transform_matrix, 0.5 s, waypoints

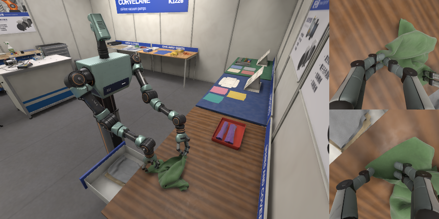R 534 -152 819, 1 2 -100, 52 86 2, 43, tips 0 -31 146, 12 30 147, -12 30 147. L 684 21 910, 35 -29 -89, -45 -88 11, 0, tips 0 7 147, 12 -6 146, -12 -8 148. Base. Camera 978 -605 1716, -49 68 -55, 82 57 -2
right matrix: -0.857 0.515 0.012 0.534 0.516 0.857 0.018 -0.152 -0.001 0.022 -1.000 0.819; gripper: 0.043; thumb: 0.000 -0.031 0.146; index: 0.012 0.030 0.147; middle: -0.012 0.030 0.147
left matrix: 0.818 -0.455 0.352 0.684 -0.367 -0.884 -0.288 0.021 0.442 0.107 -0.890 0.910; gripper: 0.000; thumb: 0.000 0.007 0.147; index: 0.012 -0.006 0.146; middle: -0.012 -0.008 0.148
base: 0.000 0.000 0.000

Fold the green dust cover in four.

right matrix: -0.856 0.517 0.012 0.533 0.517 0.856 0.018 -0.152 0.000 0.022 -1.000 0.818; gripper: 0.033; thumb: 0.000 -0.026 0.146; index: 0.012 0.024 0.147; middle: -0.012 0.025 0.147
left matrix: 0.818 -0.455 0.352 0.684 -0.367 -0.884 -0.289 0.021 0.443 0.107 -0.890 0.910; thumb: 0.000 -0.023 0.129; index: 0.012 0.014 0.136; middle: -0.012 0.015 0.136
